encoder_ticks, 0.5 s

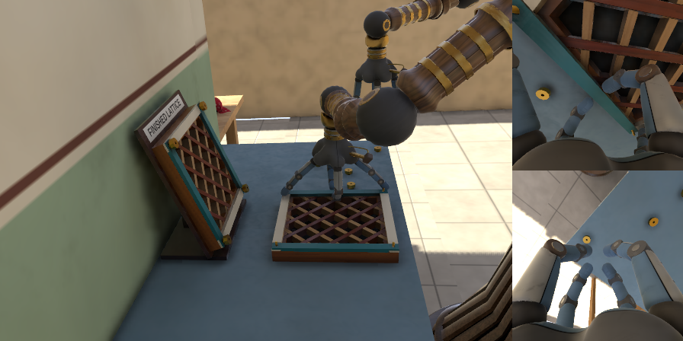R joints 97 70 -117 135 57 -87 46, 388 -398 169, 0 0 -100, 100 -3 0, 33, tips 0 -27 178, 26 0 178, 0 26 178, -26 0 178. L joints 22 55 -105 96 52 -81 0, 532 -58 32, 3 1 -100, -14 99 0, 30, tips 0 24 162, 146 0 157, 0 -25 162, -144 0 158. Torso joints 509. Base. Camera 527 1216 713, 16 -89 -42, -99 -14 -9
3151,2846,721,3587,2700,1060,2566,33,0,-27,178,26,0,178,0,26,178,-26,0,178,2293,2676,855,3136,2636,1125,2044,30,0,24,162,146,0,157,0,-25,162,-144,0,158,509,0,0,2048

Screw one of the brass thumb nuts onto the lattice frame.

3138,2839,719,3585,2696,1056,2573,33,0,-26,178,27,0,179,0,27,179,-27,0,179,2302,2687,866,3163,2647,1102,2050,31,0,25,162,146,0,157,0,-25,162,-144,0,157,509,0,0,2048
